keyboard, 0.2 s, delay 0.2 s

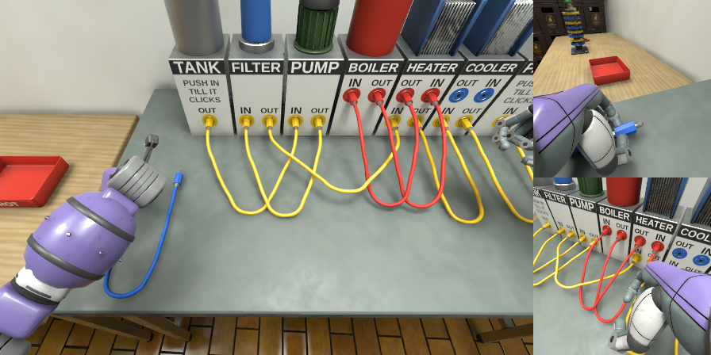R 403 310 282, -42 87 -26, -17 20 96, 16, tips 17 25 107, 17 68 108, 6 43 74, -10 40 66. L -315 500 380, 3 85 53, 100 0 -6, 2, tips 18 -34 106, 18 -59 108, 6 -44 65, -10 -42 58. Base. Head 0 52. Camera 501, 0 79 62, 100 0 0

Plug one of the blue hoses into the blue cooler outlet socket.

R> x1 L> r44 w1 x2 thumb -1 9 6 index -2 -8 6 middle 0 -1 -2 ring 0 -1 -2
